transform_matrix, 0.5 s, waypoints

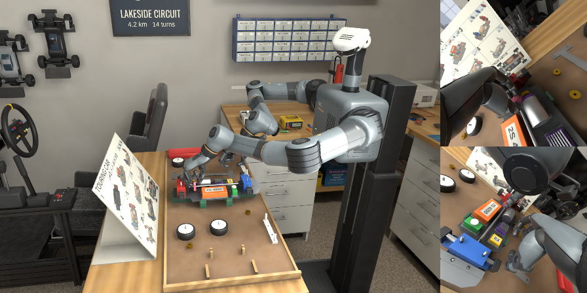R 493 -13 107, 0 0 -100, 100 4 0, 17, tips 17 23 108, 26 70 109, 6 44 75, -13 40 67. L 650 57 84, -4 0 -100, -100 0 4, 14, tips 17 -31 124, 25 -62 125, 6 -61 124, -14 -43 56. Base. Camera 670 1166 737, -10 -91 -41, -99 10 1
right matrix: -0.042 0.999 0.003 0.493 0.999 0.042 -0.002 -0.013 -0.002 0.003 -1.000 0.107; gripper: 0.017; thumb: 0.017 0.023 0.108; index: 0.026 0.070 0.109; middle: 0.006 0.044 0.075; ring: -0.013 0.040 0.067
left matrix: 0.004 -0.999 -0.037 0.650 -1.000 -0.004 -0.004 0.057 0.004 0.037 -0.999 0.084; gripper: 0.014; thumb: 0.017 -0.031 0.124; index: 0.025 -0.062 0.125; middle: 0.006 -0.061 0.124; ring: -0.014 -0.043 0.056
base: 0.000 0.000 0.000

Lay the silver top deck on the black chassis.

right matrix: -0.139 0.990 0.001 0.503 0.990 0.139 -0.002 -0.022 -0.002 0.001 -1.000 0.114; gripper: 0.018; thumb: 0.017 0.022 0.107; middle: 0.006 0.044 0.074
left matrix: 0.003 -0.999 -0.034 0.643 -1.000 -0.002 -0.003 0.086 0.003 0.034 -0.999 0.125; gripper: 0.017; middle: 0.006 -0.063 0.124; ring: -0.014 -0.041 0.061
